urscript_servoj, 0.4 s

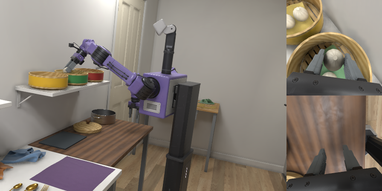R joints 113 65 43 128 -77 -76 -18, 379 -255 906, 0 0 -100, -99 -17 0, 44. L joints 127 28 68 77 -54 -122 -44, 624 252 1258, 35 50 -79, 82 -58 0, 50. Torso joints 813. Base. Camera -567 1549 1457, 43 -88 -18, -88 -45 11
servoj([1.9748, 1.1402, 0.7586, 2.2320, -1.3408, -1.3303, -0.3116]) # right
rq_move(135) # right
servoj([2.2138, 0.4895, 1.1821, 1.3356, -0.9358, -2.1349, -0.7707]) # left
rq_move(118) # left
set_torso([0.813])
set_base([0.000, 0.000, 0.0000])

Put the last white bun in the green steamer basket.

servoj([2.2095, 0.4939, 1.1804, 1.3431, -0.9432, -2.1261, -0.7704]) # left
rq_move(120) # left
